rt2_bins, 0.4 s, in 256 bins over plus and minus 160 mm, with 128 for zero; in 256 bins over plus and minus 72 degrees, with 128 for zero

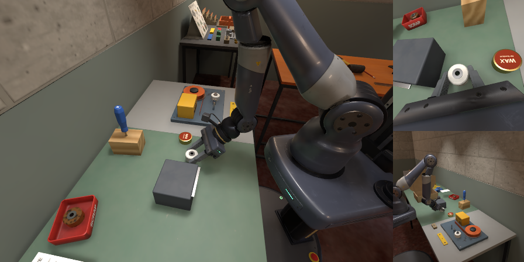R 416 -128 36, 74 0 -67, 0 -100 -1, 45. Base. Camera 485 276 534, -15 -72 -68, -98 17 3

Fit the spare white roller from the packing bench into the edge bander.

0 115 107 168 109 127 169 164 128 128 128
